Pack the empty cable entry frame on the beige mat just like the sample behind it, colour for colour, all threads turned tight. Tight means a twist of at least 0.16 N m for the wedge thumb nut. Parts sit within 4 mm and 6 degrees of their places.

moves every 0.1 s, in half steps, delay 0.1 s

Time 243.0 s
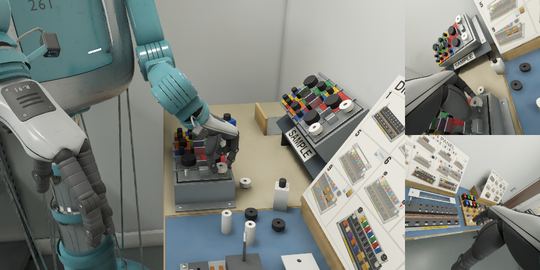C527 R464556327500600500577500436096t515488623i521606624m504606625e384545356 L510603419500600500419500442012t516472624i515435626m506456574e469558475

Lt501483495i503519494m500500497
L498500501500506500500t501482495m500500497
L500500500500540500500m500500497
L500500500500580500500t501483495m500500497
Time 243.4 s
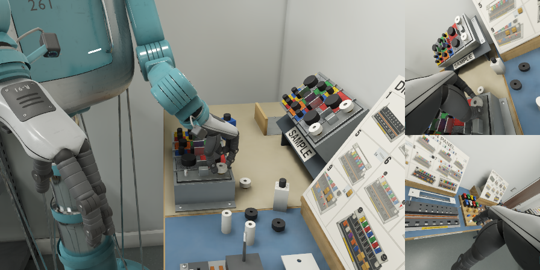C527 R464556327500600500577500436096t515488623i521606624m504606625e384545356 L510603419500600500416500446010t516472624i515436626m507456570e469558475

L501500502500602500500m500500497
L501500502500608500500e558494606
L501500502500608500500m500500497
L501500502500608500500
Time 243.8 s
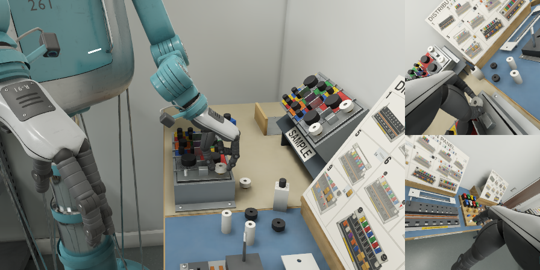C527 R464556327500600500577500436096t515488623i521606624m504606625e384545356 L510603419501600500401501515011t516472624i515437626m507456567e477559494

L501500502498610501500m500500497e580452585
L501500502499610503500
L501500502501608502500
L500502500501608502500m500499498
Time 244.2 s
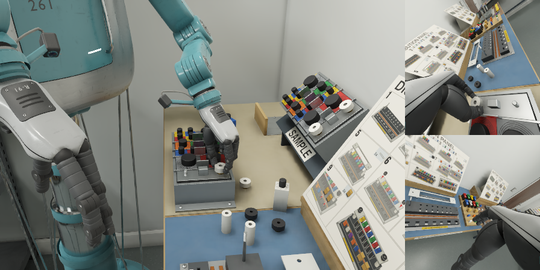C527 R464556327500600500577500436096t515488623i521606624m504606625e384545356 L510603419500600500441500581010t516472624i515436626m507456564e493550511

L502502499499600503500
L503500501499592503500
L503500501499586503500
L504502500501584502500e540456459
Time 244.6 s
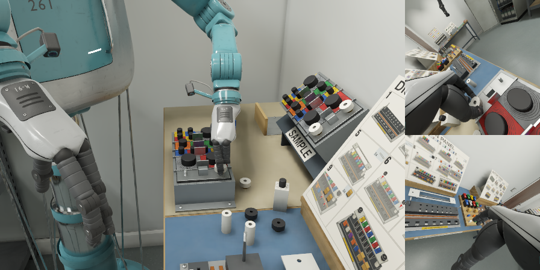C527 R464556327500600500577500436096t515488623i521606624m504606625e384545356 L510603419500600500515500599011t516472624i515437626m507455562e510533511

L504502500500584500500
L504500500500592500500
L502500499500600500500
L502500499499572503500
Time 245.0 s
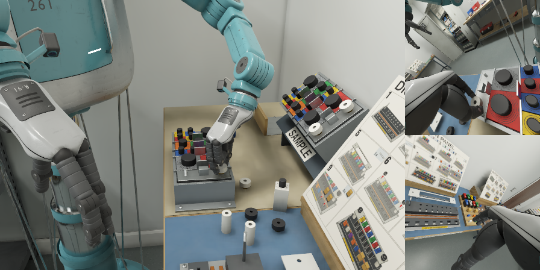C527 R464556327500600500577500436096t515488623i521606624m504606625e384545356 L510603419500600500572500569011t516472624i515436626m507455562e514530498

L501498497499532503500
hold
hold
hold
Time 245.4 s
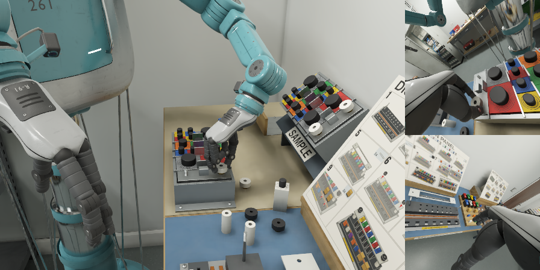C527 R464556327500600500577500436096t515488623i521606624m504606625e384545356 L510603419499600499581501558011t516472624i515436626m507455562e513531494

L502500499
L502498499502498499500t500490497i502511497
L502494499502492499500t500498500i500502500
L502490499500474500500t500501500i500499500
L503486501499440498500t500502500i500499500
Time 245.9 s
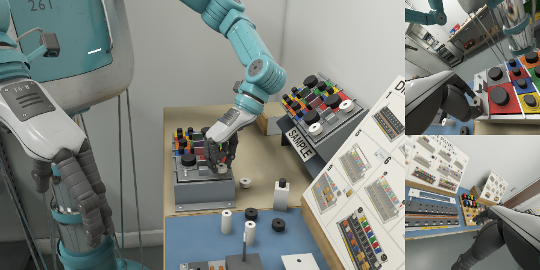C527 R464556327500600500577500436096t515488623i521606624m504606625e384545356 L510602419499600500578500562013t516473625i515435626m507455562e514530496

L501486502499414498500t500502500i500499500
L497492503500408500500t500503500i500498500e482516571
L496498501499410503500i500497499e463538559
L498502501500410500500m500501502
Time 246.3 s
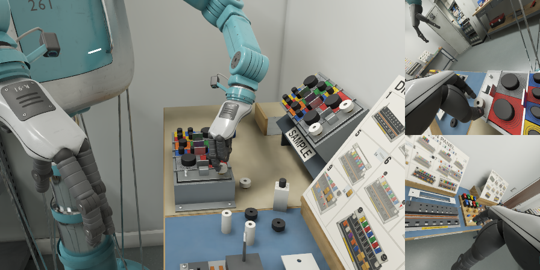C527 R464556327500600500577500436096t515488623i521606624m504606625e384545356 L510600419500600500531500595016t516475625i515433626m507455562e510533511

L500502500500410500500m500501507
L501500497500408500500t499500500m500501508
L501500497499402498500m500501507
L502500499499398498500m499500505
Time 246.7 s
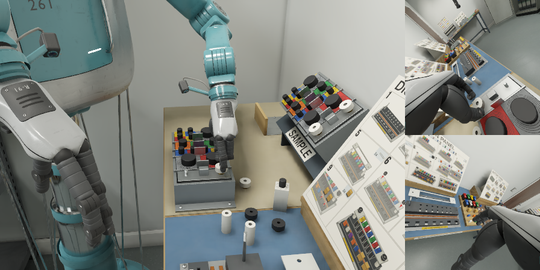C527 R464556327500600500577500436096t515488623i521606624m504606625e384545356 L510600419499600500467500594017t516476625i515431625m507456569e499544514

L501500502499396498500m499500502
L501502502502396499500m500500502
L500502500502398499500m500500502
L497502499502398499500
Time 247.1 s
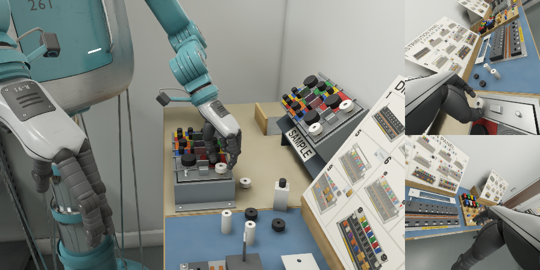C527 R464556327500600500577500436096t515488623i521606624m504606625e384545356 L510600419500600499412500547017t515476624i516430625m506457573e483557503

L497502499502398499500
L497502499504398500500e447510396
L497500499504400500500
L496508500502418499500
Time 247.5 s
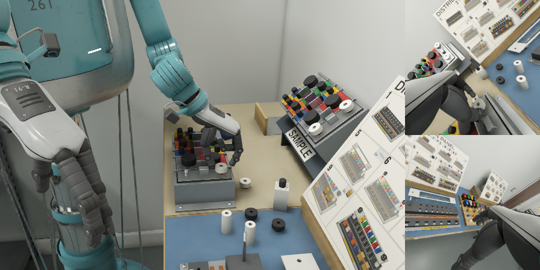C527 R464556327500600500577500436096t515488623i521606624m504606625e384545356 L511600419500600499401500484017t515476624i516430625m506457574e473560488

L495518498502442499500e484488442
L497516499502468499500e502490467
L500508500
L500502500501498502500
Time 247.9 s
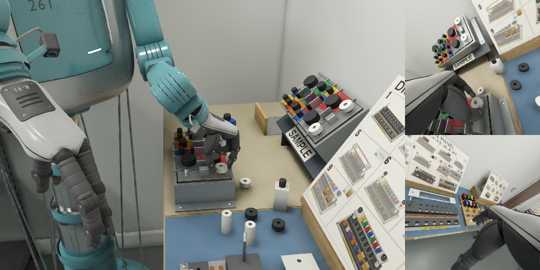C527 R464556327500600500577500436096t515488623i521606624m504606625e384545356 L510603419501600500419501442017t515476624i516430625m506457574e469558475

hold
Lt500498500
Lt500495500i500504500
Lt500495500
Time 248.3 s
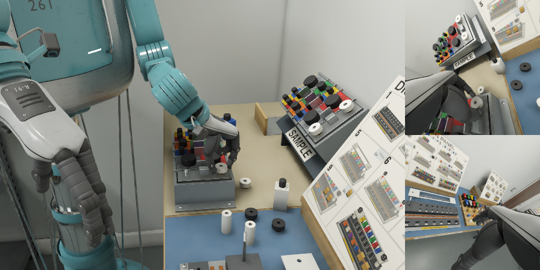C527 R464556327500600500577500436096t515488623i521606624m504606625e384545356 L510603419500600500419500442017t515476624i516430625m506457574e469558475

Lt500495500
Lt499500500i500504500
Lt500498500i500501500
Lt500492498i500507498m500500499
Lt501485495i501513496m500500497
Lt501482494i502516495
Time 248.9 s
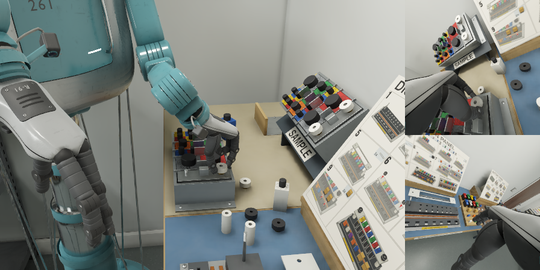C527 R464556327500600500577500436096t515488623i521606624m504606625e384545356 L510603419500600500419500442011t515472625i515435625m506457574e469558475

L500500500500530500500m500500497
L500500500500574500500t501483495m500500497
L501500502499602498500i503516495m500500497
L501500502500608500500m500500497e557496609
